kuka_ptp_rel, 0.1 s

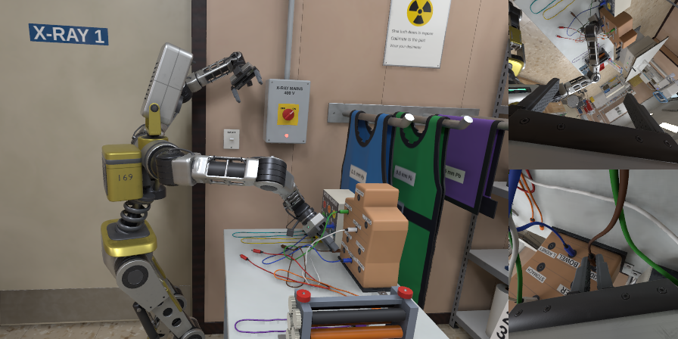R joints 96 45 -126 89 -134 78 71, 548 -414 879, 37 -67 -64, 30 74 -60, 11. L joints 143 20 -118 49 0 93 -111, 438 46 1391, -10 -78 -62, 51 -58 64, 110. Torso joints 400. Base. Camera -197 -1172 1385, 47 85 -23, 88 -48 4

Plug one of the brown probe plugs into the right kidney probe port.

R: PTP_REL {A1 -0.11, A2 -0.11, A3 0.11, A4 -0.84, A5 0.11, A6 -0.47, A7 -0.54}
R: GRIP(0.5)
